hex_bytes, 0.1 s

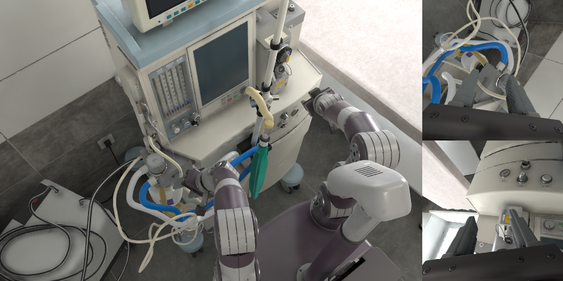R 300 1129 802, -3 74 67, -85 33 -41, 55. L -129 1175 502, -56 81 17, -76 -59 28, 48. Camera 2282, -3 87 50, 100 4 0

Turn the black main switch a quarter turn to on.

7A17FF8357FA7438436A174580E7EA75F78F8DE7D8
